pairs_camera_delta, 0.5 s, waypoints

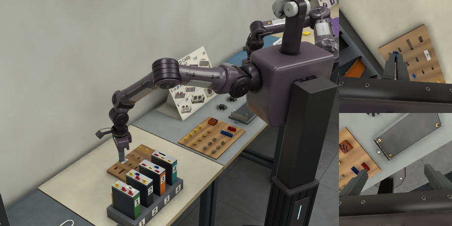R 429 -173 2121, 0 85 53, 91 -23 36, 110. L -206 190 1737, -1 85 53, -34 -50 80, 3. Base. Camera 1221, 0 -85 -53

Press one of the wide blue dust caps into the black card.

R: position x=+0 y=+0 z=-1 rotation rx=+0.1 ry=+0.0 rz=+0.0 | L: position x=+48 y=-2 z=-106 rotation rx=-0.1 ry=+29.8 rz=+18.4 grip=-3 | base forward=+0 left=+0 turn_left=+0.0
